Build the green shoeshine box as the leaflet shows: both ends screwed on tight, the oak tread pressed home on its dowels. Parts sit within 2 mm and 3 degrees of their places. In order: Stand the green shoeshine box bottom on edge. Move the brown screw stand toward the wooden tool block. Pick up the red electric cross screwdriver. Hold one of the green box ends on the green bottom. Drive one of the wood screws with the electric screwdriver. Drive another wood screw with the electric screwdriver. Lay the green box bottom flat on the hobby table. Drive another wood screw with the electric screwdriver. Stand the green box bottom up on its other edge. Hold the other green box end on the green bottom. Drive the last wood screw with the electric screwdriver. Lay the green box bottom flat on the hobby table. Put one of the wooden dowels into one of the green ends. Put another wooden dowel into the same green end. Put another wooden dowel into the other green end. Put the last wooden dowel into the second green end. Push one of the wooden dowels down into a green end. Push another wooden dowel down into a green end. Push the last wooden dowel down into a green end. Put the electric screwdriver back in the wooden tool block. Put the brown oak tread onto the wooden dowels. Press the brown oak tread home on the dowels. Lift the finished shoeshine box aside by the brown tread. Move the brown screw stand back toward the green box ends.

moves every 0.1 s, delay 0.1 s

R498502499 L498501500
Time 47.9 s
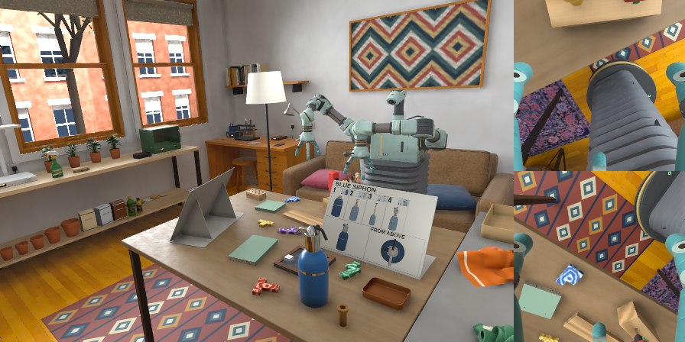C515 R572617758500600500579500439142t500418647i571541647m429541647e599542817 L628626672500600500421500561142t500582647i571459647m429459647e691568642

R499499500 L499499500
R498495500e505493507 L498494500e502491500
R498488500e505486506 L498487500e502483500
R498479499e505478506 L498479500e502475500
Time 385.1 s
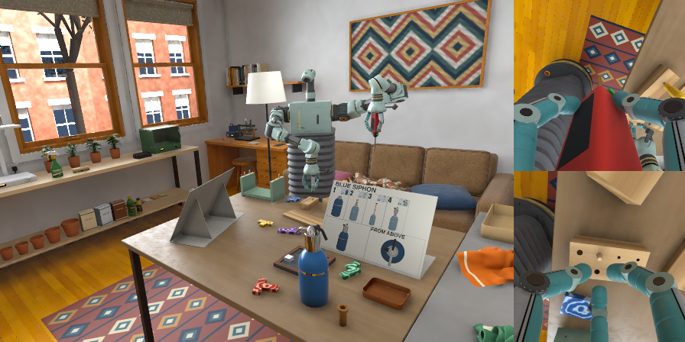C515 R568652696500600500414500449019t500482646i515509646m484509647e519573740 L657573699501600500510500400038t500524644i518479644m470497644e703532744

hold
R499503498
R499508498
R499514498
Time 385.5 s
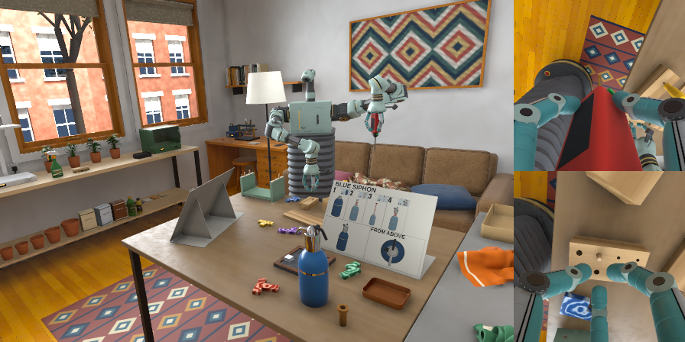C515 R568652696500600500414500449019t500482646i515509646m484509647e519573740 L657573699501600500510500400038t500524644i518479644m470497644e703532744

R499523497
R499527497
R499527497
R499523498
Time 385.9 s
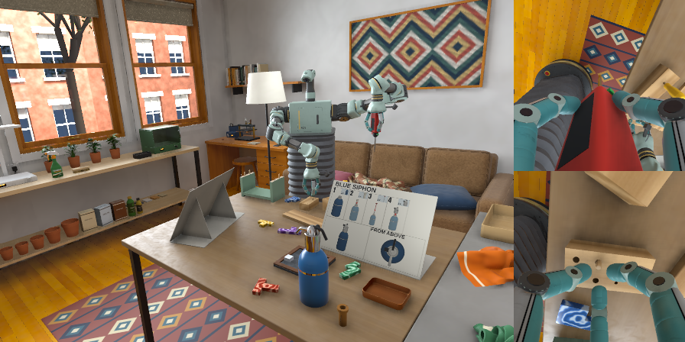C515 R568660696500600500414500448019t500482646i515509646m484509647e521578741 L657573699501600500510500400038t500524644i518479644m470497644e703532744

R499518498
R499513498
hold
hold
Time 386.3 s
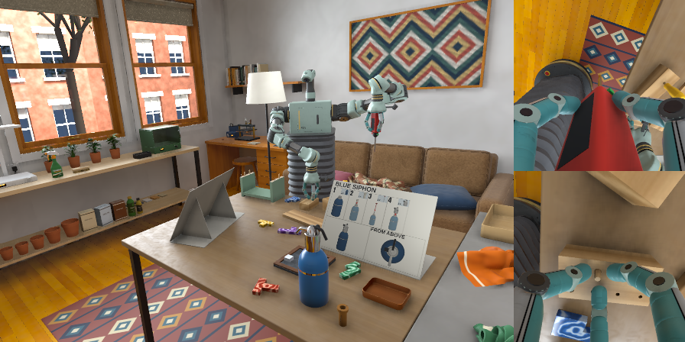C515 R568664696500600500414500449019t500482646i515509646m484509647e522581741 L657573699501600500510500400038t500524644i518479644m470497644e703532744

hold
Rt500504500i496498500m504498500
hold
Rt500504500i496498500m505497500
Rt500504500i496497500m505497500
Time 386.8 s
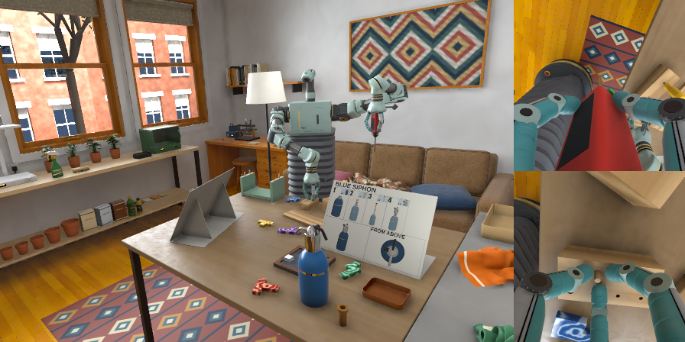C515 R568664696500600500414500449013t500485646i512507646m487507647e522581741 L657573699501600500510500400038t500524644i518479644m470497644e703532744

Rt500504501i496497501m505497500
Rt500504500i496497500m505497499
Ri495497500m505497500
Rt500503498i496498497m504498497
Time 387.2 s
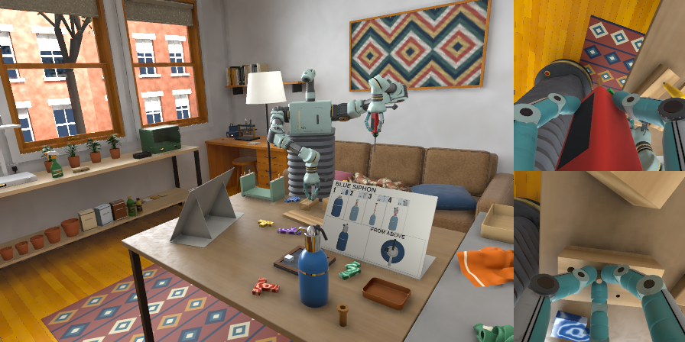C515 R568664696500600500414500449005t500489647i509505648m491505647e522581741 L657573699501600500510500400038t500524644i518479644m470497644e703532744

Rt500506497i492496495m508495495
Rt500507496i491495494m509495494
hold
hold
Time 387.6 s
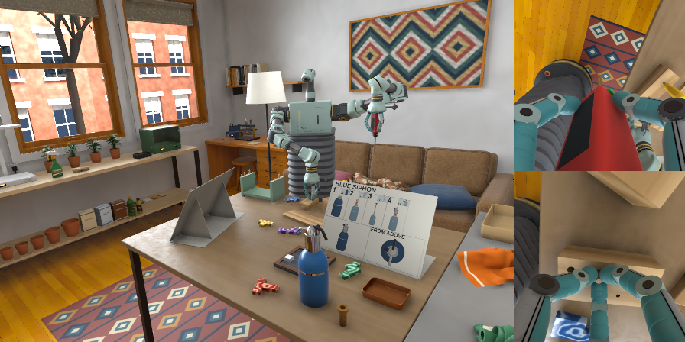C515 R568664696500600500414500449003t500489646i508505647m492504647e522581741 L657573699501600500510500400038t500524644i518479644m470497644e703532744

R499499498t500506497
R499496498i492495495
R499491498
R499486499
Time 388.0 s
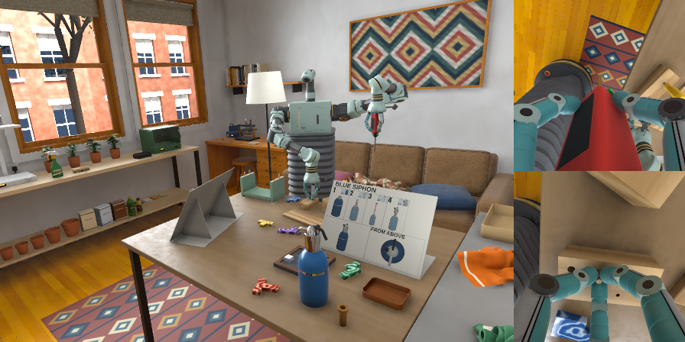C515 R568663696500600500414500449003t500489646i508505647m492504647e522580741 L657573699501600500510500400038t500524644i518479644m470497644e703532744

R499478499
R495470501
R483469509
R469471519e452474508
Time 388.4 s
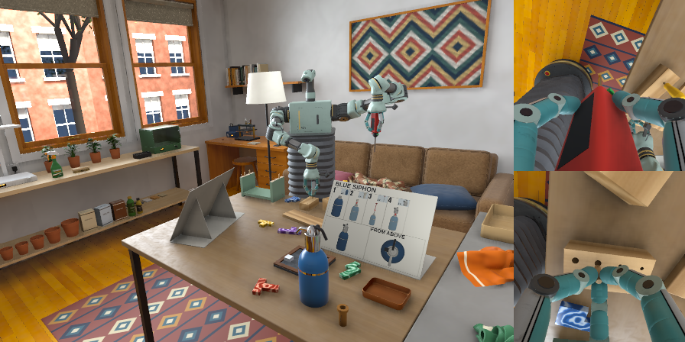C515 R567655696500600499414500449003t500489646i508505647m492504647e517574740 L657573699501600500510500400038t500524644i518479644m470497644e703532744

R456475529e439476515
R448477535e434478521
R444479538
R443480539
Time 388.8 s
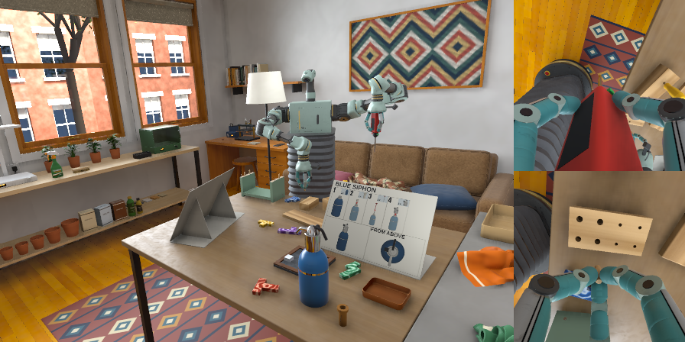C515 R556647704500600499414500448003t500489646i508505647m492504647e502569744 L657573699501600500510500400038t500524644i518479644m470497644e703532744

R443480539
R443480539
R443480539
R444481538
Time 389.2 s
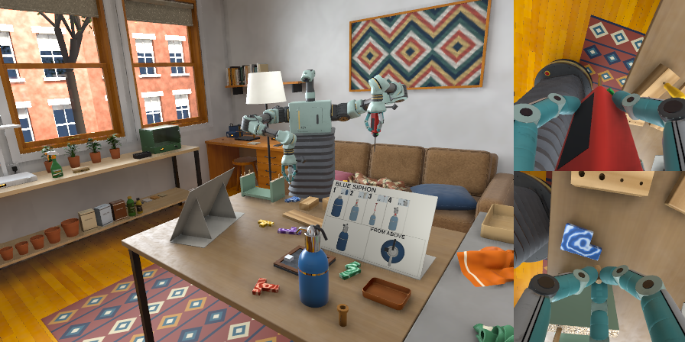C515 R534639718500600499414500449003t500489646i508505646m492504647e477560757 L657573699501600500510500400038t500524644i518479644m470497644e703532744

R452484533
R462488526
R477493515
hold
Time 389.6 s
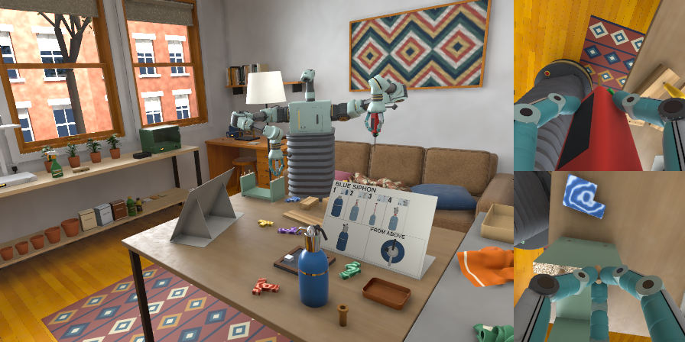C515 R519633729500600499414500449003t500489646i508505646m492504647e465556769 L657573699501600500510500400038t500524644i518479644m470497644e703532744

hold
R498502499501500500500
hold
hold
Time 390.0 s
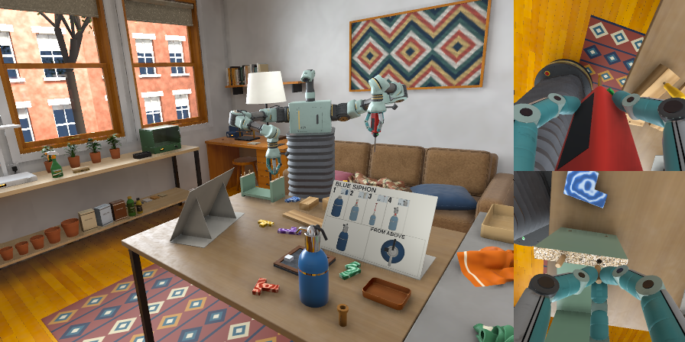C515 R518633730500600500414500448003t500489646i508505646m492504647e464556769 L657573699501600500510500400038t500524644i518479644m470497644e703532744

R497507499
R496512498501500500500
R496515498
R498513498
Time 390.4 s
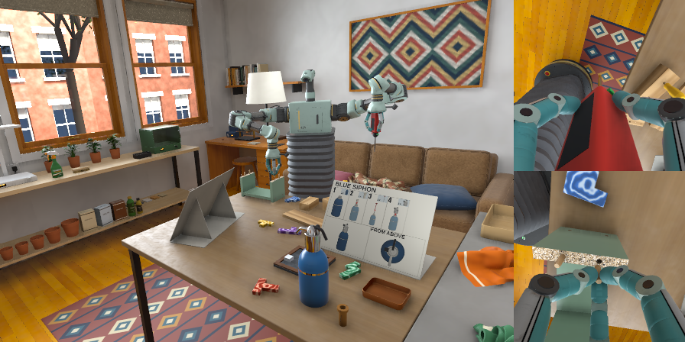C515 R517635730500600500414500449003t500489646i508505646m492504647e464557769 L657573699501600500510500400038t500524644i518479644m470497644e703532744

R499509498
hold
hold
hold
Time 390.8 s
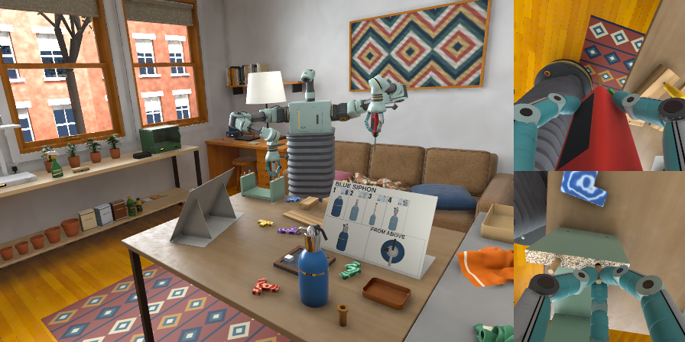C515 R517637729500600501414500448003t500489646i508505646m492504647e465558769 L657573699501600500510500400038t500524644i518479644m470497644e703532744

R498503499
R498504499m508494495
R498505499499500500500
R499506499
R499506500
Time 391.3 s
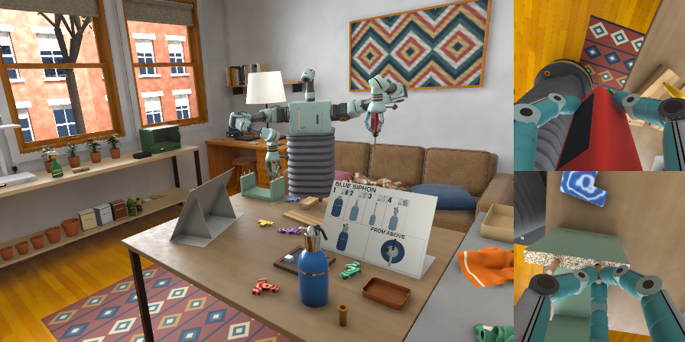C515 R517638729500600500414500448003t500489646i508505646m492504647e464559769 L657573699501600500510500400038t500524644i518479644m470497644e703532744

R500506500
R500506500
Ri493495496m508495495
hold
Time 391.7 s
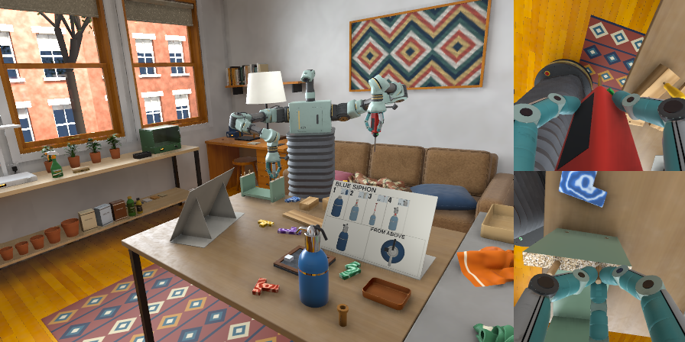C515 R517639729500600499414500449003t500489646i508505646m492504646e464559769 L657573699501600500510500400038t500524644i518479644m470497644e703532744

R499505500
hold
hold
R499501499
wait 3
R499502499t500505497i494495496m507496496
Rt500502499i497498498m503498498
Rt500499500i501500500m499500500
Rt500498500i501501500m499501500
Rt500497500i502501500m498501500
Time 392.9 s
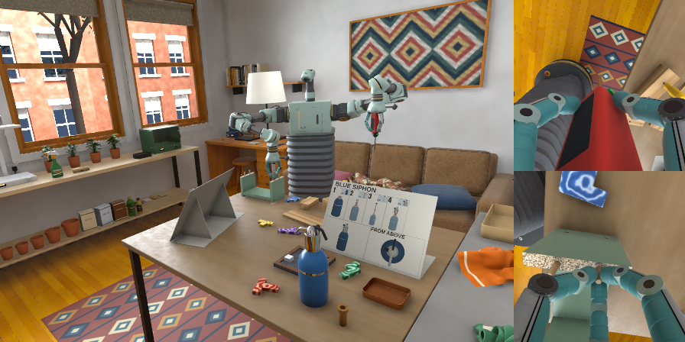C515 R517639729500600500414500448005t500488646i509505647m491505647e464559769 L657573699501600500510500400038t500524644i518479644m470497644e703532744

Rt500496500i503502500m497502500
Rt500498500i503502500m497502500
Rt500499500i503502500m496502500
Rt500499500m497502500
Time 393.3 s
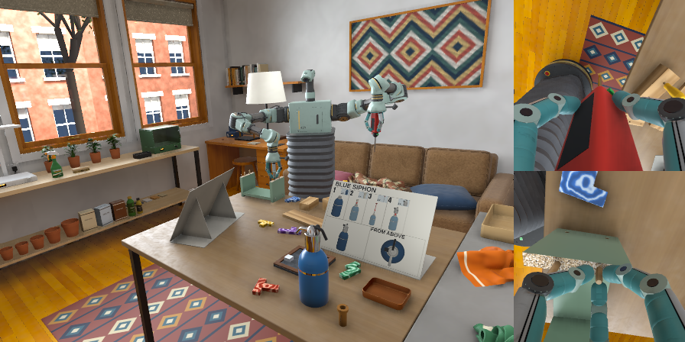C515 R517639730500600500414500448012t500485646i512507647m488506646e465559769 L657573699501600500510500400038t500524644i518479644m470497644e703532744

R499498499i502501500
R499494499t500498500i502501500m498501500
R498489499500504500500t500490500i509505500m491505500
R497486499500510500500t500482500i516509500m484509500
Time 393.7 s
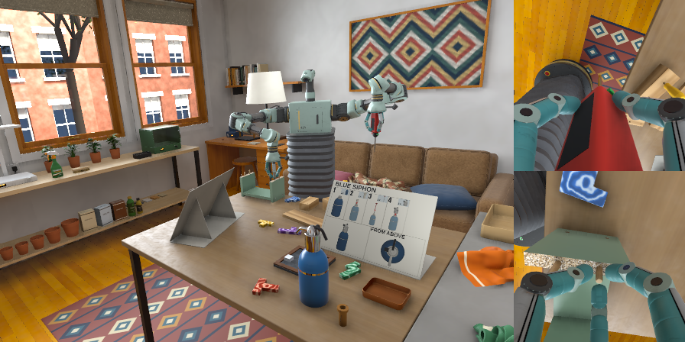C515 R517638730500600500414500449018t500483646i515508646m485508646e464558769 L657573699501600500510500400038t500524644i518479644m470497644e703532744

R496488499500520500500t500476500i521512500m479512500
R496493498500530500500m484510500
R495499499500538500500i510506500m490506500
R495502499500541500500t500497500
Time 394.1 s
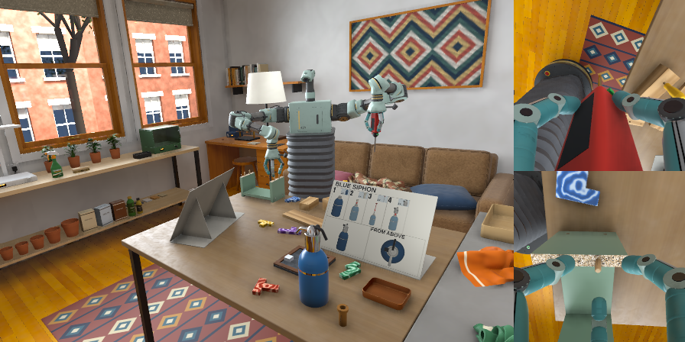C515 R516634730500600500405500470065t500459646i535520647m465520647e463558770 L657573699501600500510500400038t500524644i518479644m470497644e703532744

R495503499500542500500
R496504499500542499500
R496504498500543499500
R496504498500543500500
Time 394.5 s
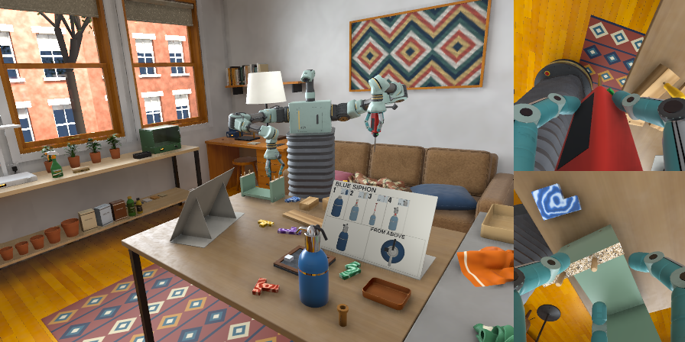C515 R515634730500600499402500518069t500457646i537521647m463521647e462561772 L657573699501600500510500400038t500524644i518479644m470497644e703532744

R496504499500538500500
R496504499500531500500
R497503499500520500500
R498502499500511500500
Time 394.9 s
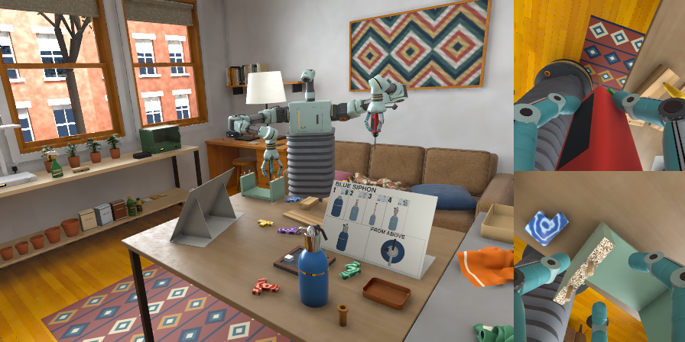C515 R514635729500600499417500556069t500457646i537521647m463521647e462564772 L657573699501600500510500400038t500524644i518479644m470497644e703532744

hold
hold
hold
R499510499
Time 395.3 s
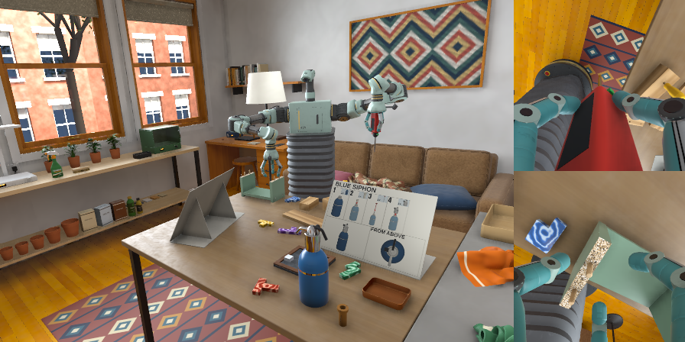C515 R514635729500600499421500561069t500457646i537521647m463521647e462564773 L657573699501600500510500400038t500524644i518479644m470497644e703532744

R499520499
R499534499
R499544499501499499500
R499550498
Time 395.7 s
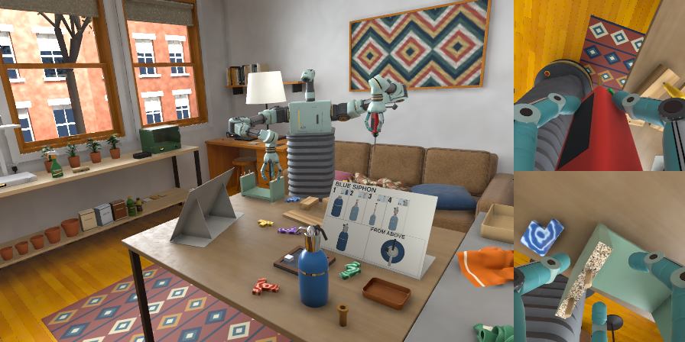C515 R514641729500600499421500561070t500457646i537521647m463521647e462567772 L657573699501600500510500400038t500524644i518479644m470497644e703532744

R499552498
R499548499
R499542500
R499532500500500500500 Li460531460
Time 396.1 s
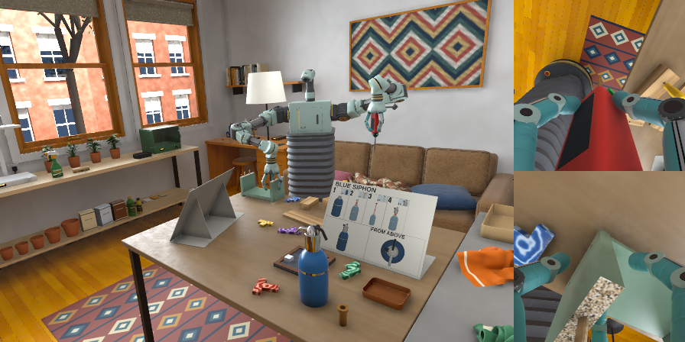C515 R514659729500600501421500561070t500457646i537521647m463521647e465579772 L657573699501600500510500400038t500524644i518479644m470497644e703532744

R499524499
R499519499
R499520499
R498522500
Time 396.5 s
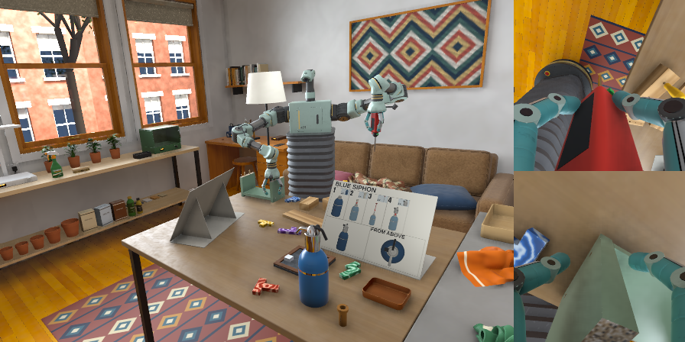C515 R514663729501600500421501561070t500457646i537521647m463521647e466581772 L657573700501600500510500400038t500524644i518479644m470497644e703532744

R498524500
R498525500
R498525500
R497523501
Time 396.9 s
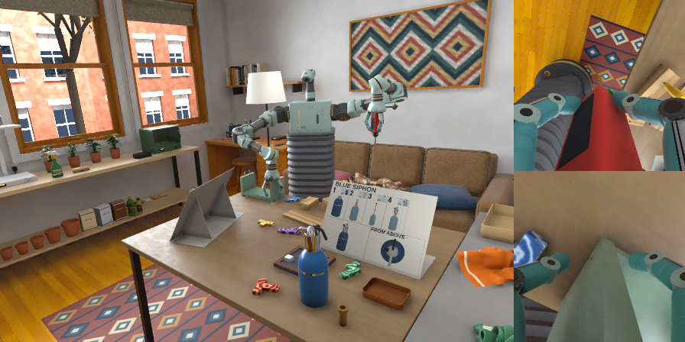C515 R515665729502600498420503561070t500457646i537521647m463521647e466583772 L657573700501600500510500400038t500524644i518479644m470497644e703532744

hold
hold
R497523502
R497525502
R497525502
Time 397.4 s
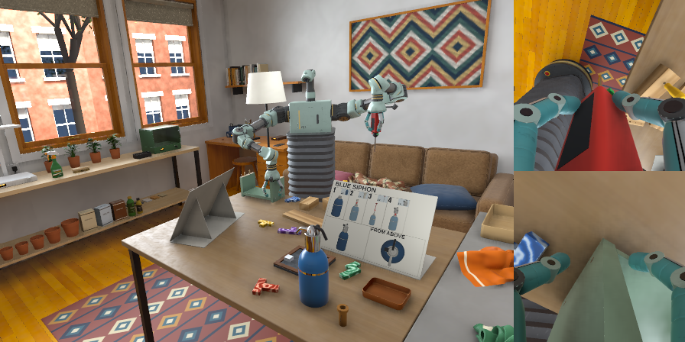C515 R515666729502600498420503561070t500457646i537521647m463521647e466584773 L658573700501600500510500400038t500524644i518479644m470497644e703532744

hold
hold
hold
hold
R497517502
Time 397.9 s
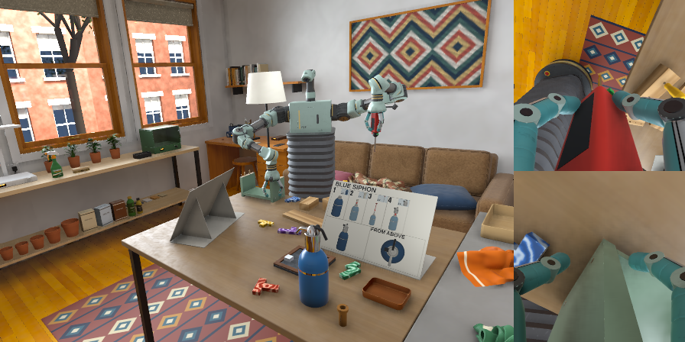C515 R515666729503600497420504560070t500457646i537521647m463521647e466584773 L658573700501600500510500400038t500524644i518479644m470497644e703532744

R497508502
R497494502
R498480502
R501470504
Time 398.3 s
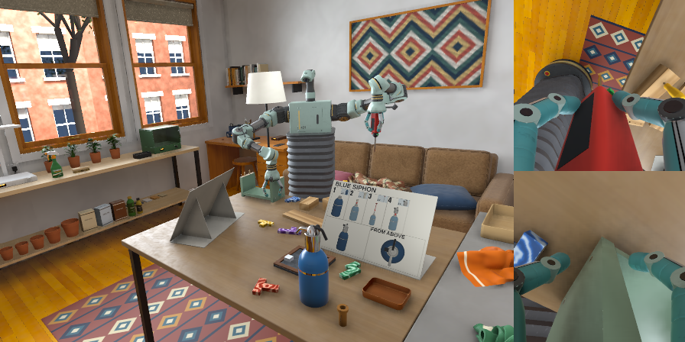C515 R514664729501600500420501561070t500457646i537521647m463521647e466582772 L657574699501600500510500401038t500524644i518479644m470497644e703532744

R506465508
R514475519
R521488527
R524501531
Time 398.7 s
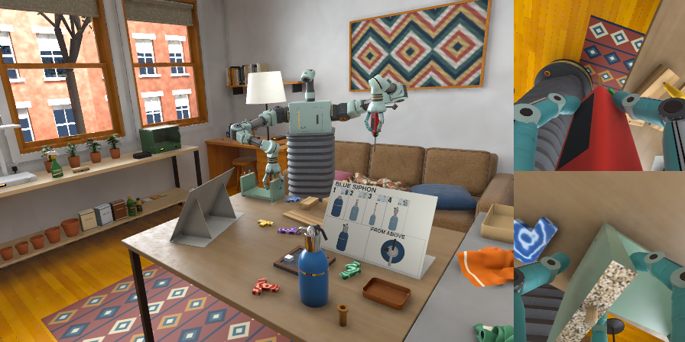C515 R518655734500600500420500561070t500457646i537521647m463521647e464577772 L657573700501600500510500401038t500524644i518479644m470497644e704532744

R522510527
R515519518
R507525509
R502526503
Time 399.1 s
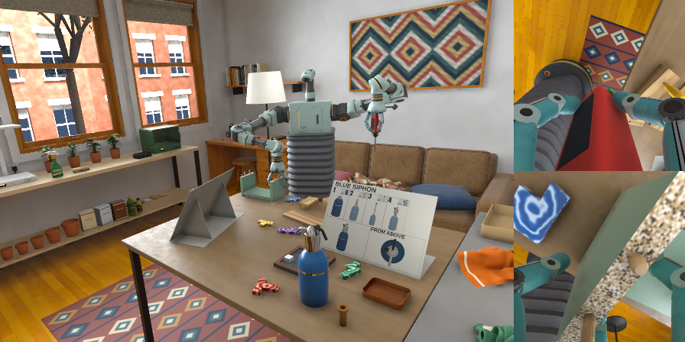C515 R524659742500600500421500561070t500457646i537521647m463521647e465581773 L657573699501600500510500400038t500524644i518479644m470497644e703532744

R499522501
R499518500
R499518500
R499521500
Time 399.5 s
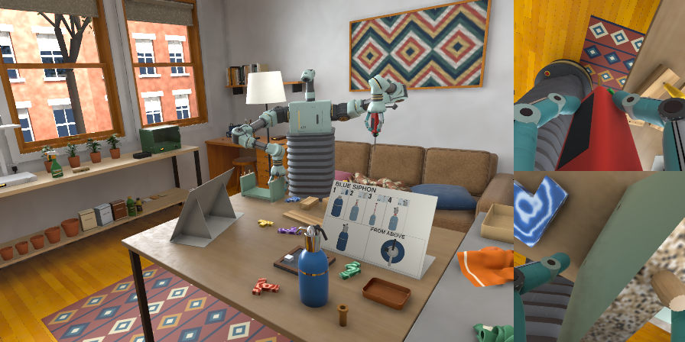C515 R524663742501600499421501561070t500457646i537521647m463521647e465584773 L657573700501600500510500400038t500524644i518479644m470497644e703532744

R499523500
R498525501
R498526501
R498527502
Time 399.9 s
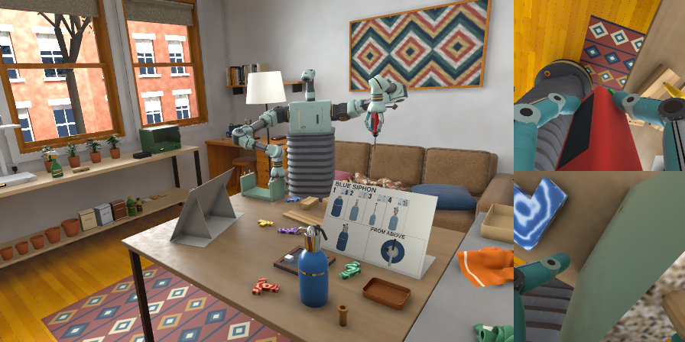C515 R524666742502600498421503561070t500457646i537521647m463521647e466586774 L657573700501600500510500400038t500524644i518479644m470497644e703532744

R498527502
hold
R498525503
hold
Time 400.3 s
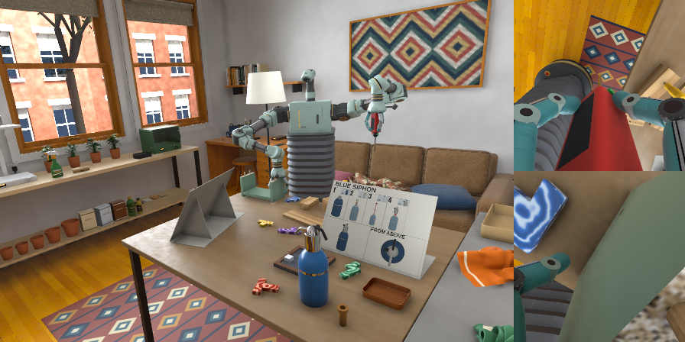C515 R524666741502600496421504561070t500457646i537521647m463521647e465586774 L657573700501600500510500400038t500524644i518479644m470497644e703532744

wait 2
R498514503
R498500503
R498480502
R498458501
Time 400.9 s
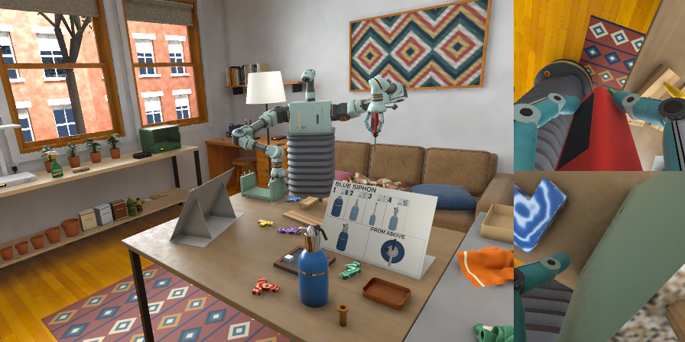C515 R524666742502600498421502561070t500457646i537521647m463522647e465585774 L657573699501600500510500401038t500524644i518479644m470497644e703532744

R499438500
R499431501
R496434502
R489442504
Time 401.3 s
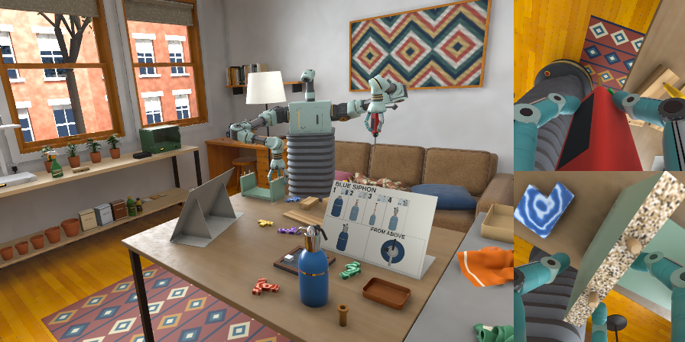C515 R524646742500600500421501561070t500457646i537521647m463522647e463572773 L657573699501600500510500401038t500524644i518479644m470497644e703532744

R473459509
R457477516
R444491522
R437498526
